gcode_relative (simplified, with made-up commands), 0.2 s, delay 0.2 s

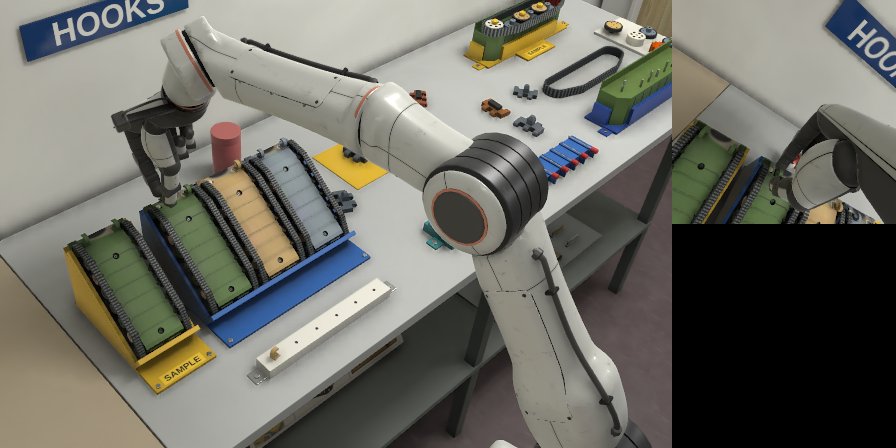R 772 -77 989, -12 4 -99, 94 -30 -12, 1, tips 21 50 177, 23 82 178, 9 62 103, -14 57 92, -30 55 83. Camera 83 585 1773, 37 -65 -67, -84 -54 6

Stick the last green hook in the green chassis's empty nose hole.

G91 G1 X1.9 Y2.7 Z-4.2 A-0.1 B-1.1 C-1.2 S0.0
